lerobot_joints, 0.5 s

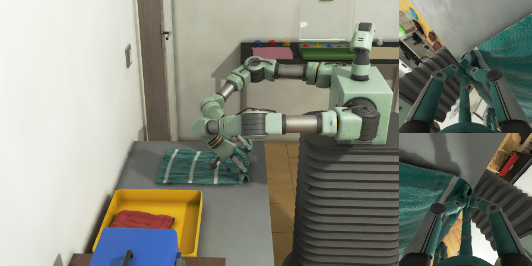R joints 94 16 -117 71 -81 113 13, 429 -97 849, -67 5 -74, -74 7 67, 5, tips 0 -8 146, 10 8 148, -9 8 147. L joints 93 9 -119 62 -87 122 -2, 445 84 849, -67 6 -74, 74 -7 -67, 5, tips 0 9 146, 8 -6 148, -9 -8 146. Torso joints 299. Base. Camera 445 1838 1891, 9 -89 -45, -100 -8 -2
{"right_j1.pos": 93.8, "right_j2.pos": 16.2, "right_j3.pos": -117.4, "right_j4.pos": 71.4, "right_j5.pos": -80.6, "right_j6.pos": 112.7, "right_j7.pos": 13.2, "right_grip.pos": 4, "right_thumb_x.pos": 0.0, "right_thumb_y.pos": -7.6, "right_thumb_z.pos": 146.0, "right_index_x.pos": 9.7, "right_index_y.pos": 8.1, "right_index_z.pos": 147.5, "right_middle_x.pos": -8.7, "right_middle_y.pos": 8.0, "right_middle_z.pos": 147.4, "left_j1.pos": 93.0, "left_j2.pos": 8.8, "left_j3.pos": -118.6, "left_j4.pos": 61.9, "left_j5.pos": -87.4, "left_j6.pos": 122.2, "left_j7.pos": -2.1, "left_grip.pos": 3, "left_thumb_x.pos": 0.0, "left_thumb_y.pos": 8.8, "left_thumb_z.pos": 145.7, "left_index_x.pos": 8.5, "left_index_y.pos": -5.7, "left_index_z.pos": 147.5, "left_middle_x.pos": -8.8, "left_middle_y.pos": -8.0, "left_middle_z.pos": 146.5, "t1.pos": 299.0, "forward.pos": 0.0, "left.pos": 0.0, "turn_left.pos": 0.0}

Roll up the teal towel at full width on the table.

{"right_j1.pos": 93.2, "right_j2.pos": 13.7, "right_j3.pos": -119.2, "right_j4.pos": 64.6, "right_j5.pos": -80.6, "right_j6.pos": 117.6, "right_j7.pos": 6.5, "right_grip.pos": 26, "right_thumb_x.pos": 0.0, "right_thumb_y.pos": 21.3, "right_thumb_z.pos": 125.7, "right_index_x.pos": -25.2, "right_index_y.pos": -14.7, "right_index_z.pos": 114.8, "right_middle_x.pos": 25.5, "right_middle_y.pos": -14.6, "right_middle_z.pos": 114.6, "left_j1.pos": 92.5, "left_j2.pos": 5.3, "left_j3.pos": -122.1, "left_j4.pos": 53.4, "left_j5.pos": -87.9, "left_j6.pos": 128.2, "left_j7.pos": -10.8, "left_grip.pos": 25, "left_thumb_x.pos": 0.0, "left_thumb_y.pos": -19.1, "left_thumb_z.pos": 126.5, "left_index_x.pos": -26.3, "left_index_y.pos": 15.1, "left_index_z.pos": 114.2, "left_middle_x.pos": 24.4, "left_middle_y.pos": 13.8, "left_middle_z.pos": 115.5, "t1.pos": 299.1, "forward.pos": 0.0, "left.pos": 0.0, "turn_left.pos": 0.0}
